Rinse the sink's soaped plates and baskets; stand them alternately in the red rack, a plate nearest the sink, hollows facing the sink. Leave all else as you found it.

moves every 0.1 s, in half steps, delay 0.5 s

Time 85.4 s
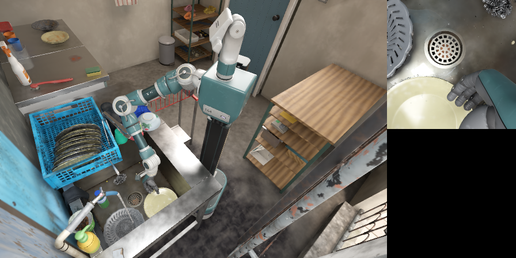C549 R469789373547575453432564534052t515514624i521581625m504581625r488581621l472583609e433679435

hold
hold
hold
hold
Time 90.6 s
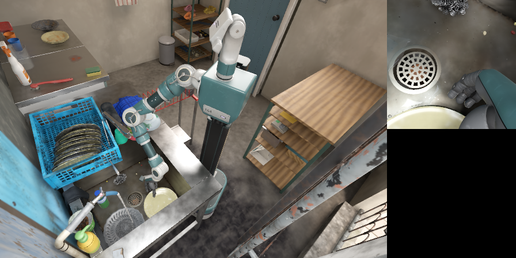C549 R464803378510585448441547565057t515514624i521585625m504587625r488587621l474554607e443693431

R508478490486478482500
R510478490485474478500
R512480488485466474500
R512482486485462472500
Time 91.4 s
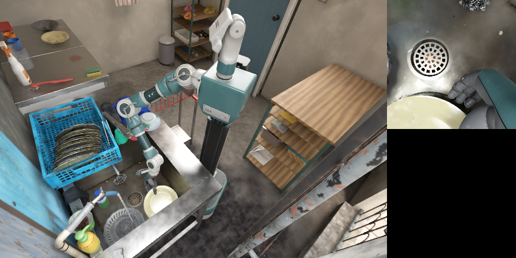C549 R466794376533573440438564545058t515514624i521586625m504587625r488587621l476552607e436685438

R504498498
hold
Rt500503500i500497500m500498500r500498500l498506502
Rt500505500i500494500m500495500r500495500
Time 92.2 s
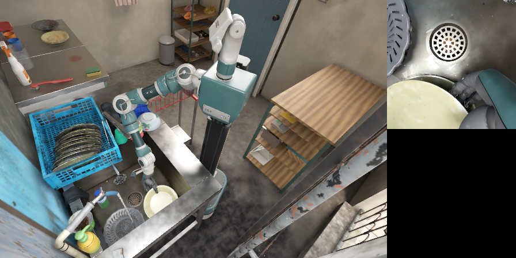C549 R468791374555562445441576527057t515514624i521586625m504587625r488587621l474552607e432678438

R504502500500502500500t500503500i500502500m500495500r500495500
R504504500500504500500t500503500i500502500m500495500r500495500
R506504500t500503500m500495500r500495500
Rt500503500m500495500r500495500
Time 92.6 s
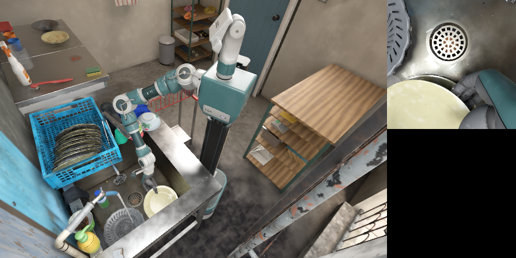C549 R468792374555562444441576527046t515519624i521579625m504581625r488581621l471558609e432679438

R506502500498502500500t500503500m500501500r500495500
R506504498t500503500r500495500
R506504498500504500500t500503500r500495500
R504502498t500503500r499500500
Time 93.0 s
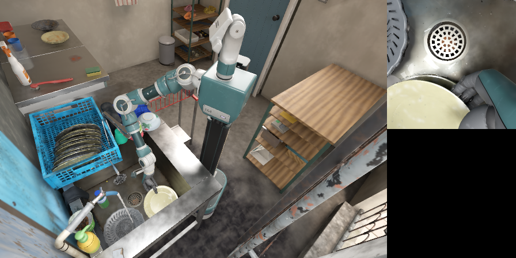C549 R468792374554562444442576528041t515522624i521580625m504576625r488576622l471558609e433679438

R506502498t500503500r500501500
R506504498498502500500t500503500
R506504496498504500500t500503500
R506504496t500503500
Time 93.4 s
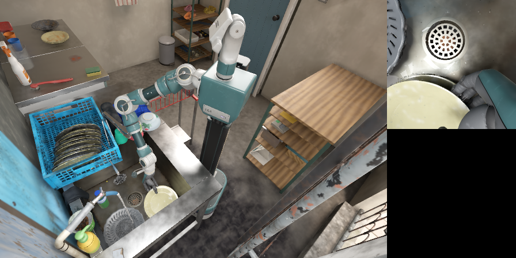C549 R469793375554562443442576529037t515526624i521580625m504575625r488570622l471558609e433681439

R506502496
R506502496500502500500t500502500
R506500496500504500500t500502500
R506500496
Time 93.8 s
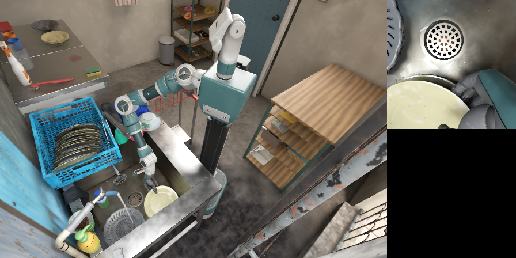C549 R469794375553562442443576530034t515529624i521580625m504576625r487571622l471559609e433681439

Rt499502500l502499500
Rt499502500
hold
Rt500502500
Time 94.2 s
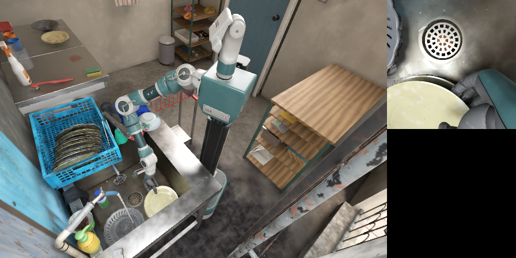C549 R469795375552563442443576531031t516532624i521580625m504576625r487571622l471559609e434682440

Rt500502500
hold
Rt500502500
Rt500502500
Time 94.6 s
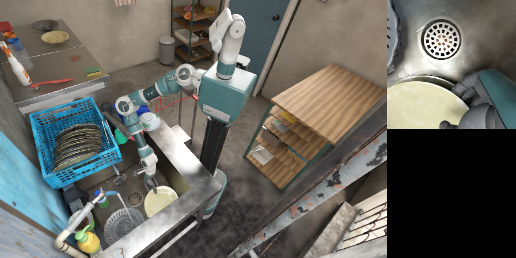C549 R469795375551563441443576531028t515534624i521580625m504576625r487571622l470559609e434682440

hold
Rt500502500
Rt500502500
hold
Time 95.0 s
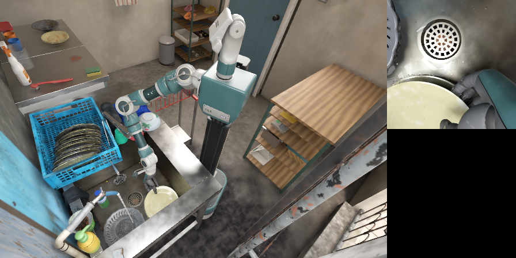C549 R469795375551563441443576531027t515536624i521580625m504576625r487571622l471559609e434682440

Rt500502500
hold
Rt500502500
Rt500502500
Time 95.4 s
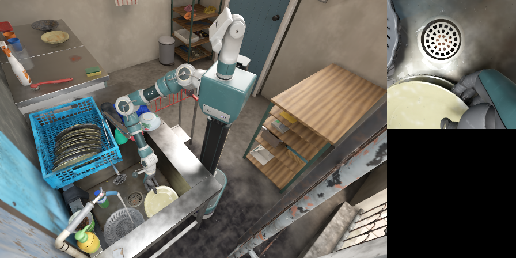C549 R469795375551563441443576531024t515539624i521580625m504576625r487571622l471559609e434682440

Rt500502500
Rt500504499i500496500m500497500l502514500
Rt501513494i500490499m501494499r500499499
Rt503523489i500484498m501491498r500496499
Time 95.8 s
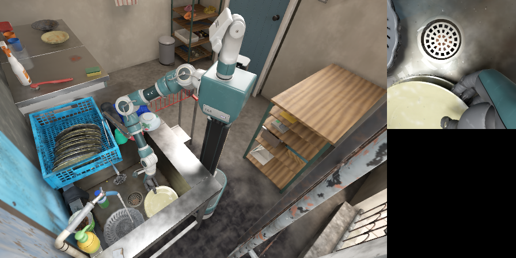C549 R469795375551563441443576531022t515541624i521580625m504576625r487571622l471559609e434682440

R504500498t503523487i499485497m500492497
Rt502515492i499489498m500494499r500497499l500499500
Ri500488497m500494498r500498500l500499500
R502492502500502500500t502512493
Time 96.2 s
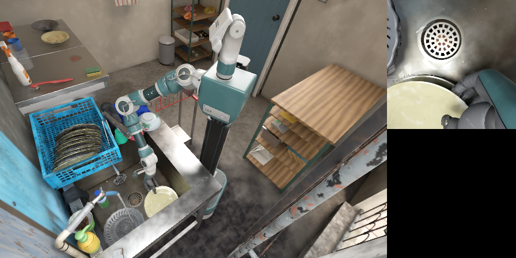C549 R469795375551563441443576531018t515544624i521579625m504575625r487572622l471565610e434682440

R502484504500504502500t501513493m500493498r500498500l500498500
R500470508504508506500r500499500
R500456514508514508500e486476512
R498444514508518508500t502514492i499488497l500498500e482470514
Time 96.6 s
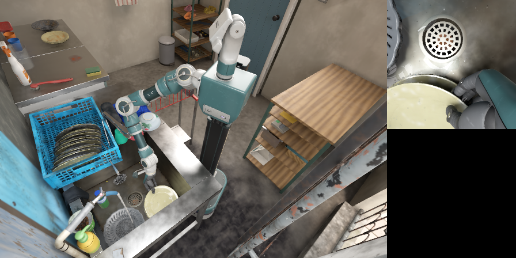C549 R470795375551562441443576531000t517557618i520572625m504570624r487568621l472572610e434683439

R498440514508520510500
R494440510510524506500t502515491m501493498
R490440500508530502500l500501500
R482446490504538494500
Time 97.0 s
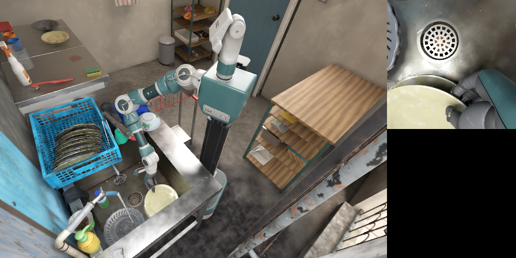C549 R469791376547565440443574536000t516556619i521571624m504569624r487566621l472570610e433682441

R475450481502546488500
R471450475500552482500
R471450471497554480500
R471448469495552480500e490474508
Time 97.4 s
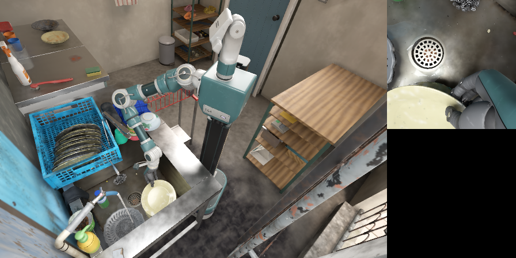C549 R468779378534572439446568550000t516556619i521571624m504570624r487566621l472569610e430676444

R473446467495552480500
R475442467495552478500
R479440465495550476500
R483438462493550476500
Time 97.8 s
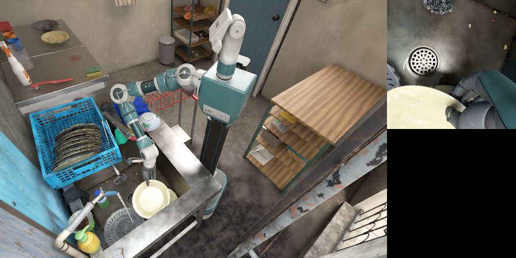C549 R461769374518570431472571565000t516556619i521571624m504570624r487566621l472570610e428672447

R485438458493550474500
R487438458493546474500
R489440460493542474500
R493450468493534480500
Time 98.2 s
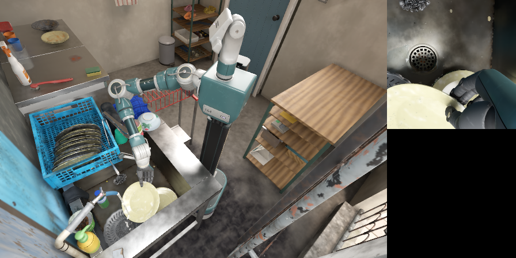C549 R455757366501567426509574567000t517556619i521571624m504570625r487566621l472570610e427667448

R497466478494524486500
R500482490496512492500t501516491l501499500
R502492498
hold
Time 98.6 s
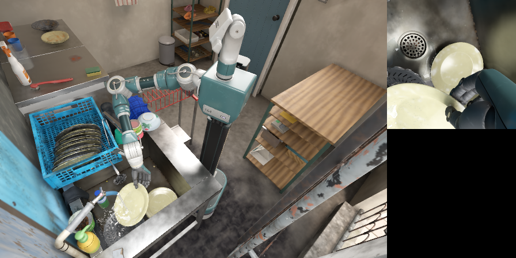C549 R451746359488566425540572557000t517556619i521571624m505570624r487566621l472570610e426664449

hold
hold
R504496498498506498500
R504492496498512492500
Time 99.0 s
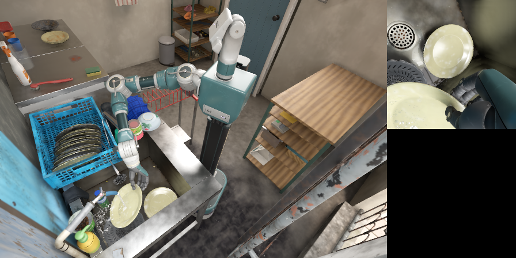C549 R449739354482565426558568545000t516556620i521571624m505569624r487566621l472570610e425663449

R506488494500518484500
R506486494499524480500e498492502
R508486500500522482500
R506490512498516488500
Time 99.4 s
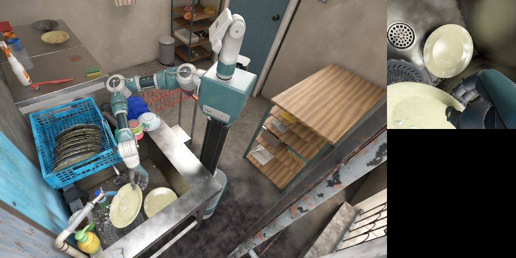C549 R449739354482565426558568545000t516556620i521571624m505569624r487566621l473569610e425663449

R507494520498508494500
R505498524t502517490
R502498516
R502498504
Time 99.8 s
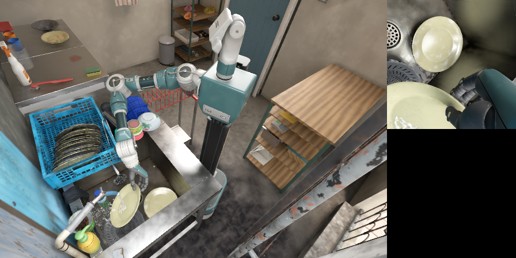C549 R450737352479567429571560536000t516556620i521571624m505569624r487566621l473569610e425662449

R502498490
R502498482
R503498474
R501498470
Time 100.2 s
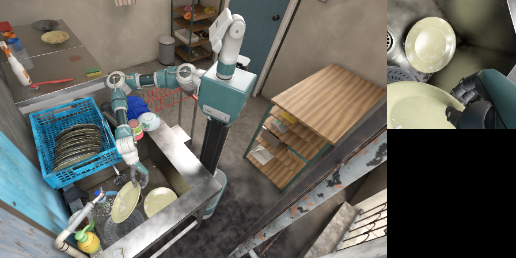C549 R450736356478567430576558531000t516556620i521571624m505569624r487566621l473569610e425661453

R501498472500500500500
R501498476
R502498482
R502498488
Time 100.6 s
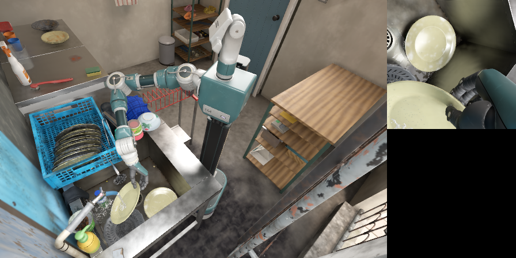C549 R450736354478567429575558532000t516556620i521571624m505569624r487566621l473569610e425661452

hold
R502496504
R502496514
R505494522498502496500
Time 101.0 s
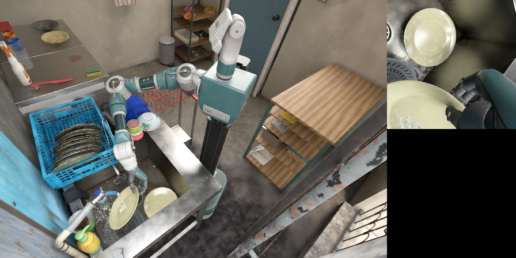C549 R450736348478568430576557532000t516556620i521571624m505569624r487566621l473569610e425663447

R509484532498506488500
R511472540497510478500
R513460550497514466500
R515454554497518456500
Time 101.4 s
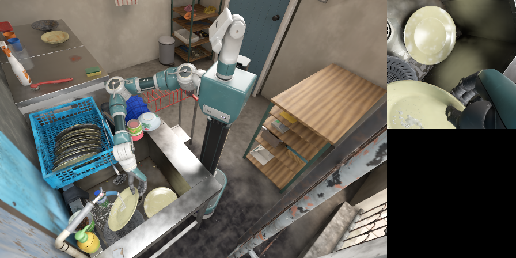C549 R450736348478568430576557532000t516556620i521571624m505569624r487566621l473569610e425663446

R513452550495522452500
R513454546495522454500
R511458540495522456500
R509462534493522456500
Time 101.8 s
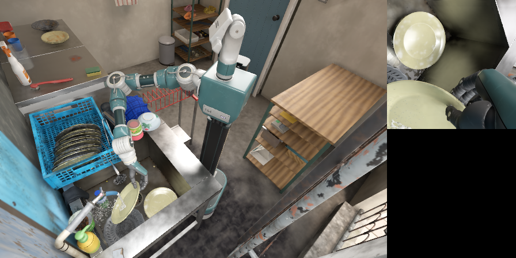C549 R451732355483569430583548527000t516556620i521571624m505569624r487566621l473569610e425661453

R507466526491524458500
R507468520491522462500
R506470512491522464500
R504472506489522464500i500487497r500498500
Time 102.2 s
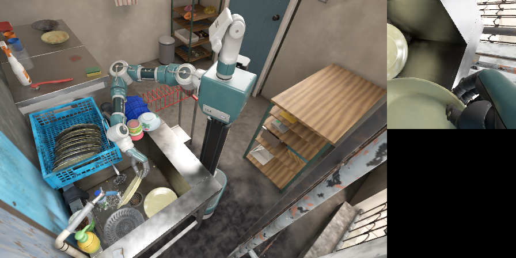C549 R454722365495571429598519512000t516557619i521571624m505568624r487566621l473569610e426655467

R502474498487522466500
R502476494485522468500
R502478488483522468500r500502500
R500480484481522470500
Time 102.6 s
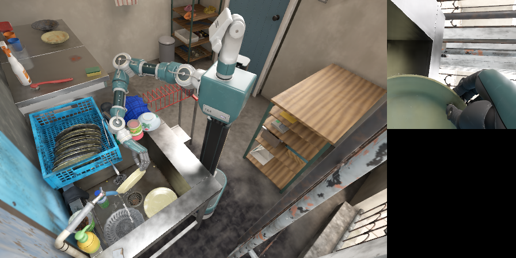C549 R455715370503567426599490495000t516558619i521571624m505568624r487566621l473569610e428650477

R497482480479524473500
R497486476479526471500r500497499
R497488472477528471500
R495490470475530471500
